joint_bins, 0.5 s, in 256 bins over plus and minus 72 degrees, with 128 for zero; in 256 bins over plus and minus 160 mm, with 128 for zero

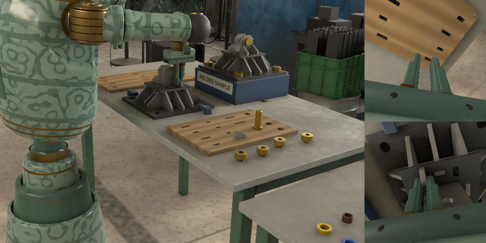R joints 94 15 -95 87 118 -101 14, 494 -31 918, 0 -1 -100, -100 0 0, 7. L joints 68 68 -52 114 131 -130 14, 430 362 985, 0 1 -100, -96 -27 0, 18. Torso joints 305. Base. Camera -393 -1426 1376, 51 79 -35, 84 -54 2

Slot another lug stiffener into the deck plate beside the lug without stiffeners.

128 128 128 128 128 128 128 47 128 128 128 128 128 128 128 41 128 128 128 128
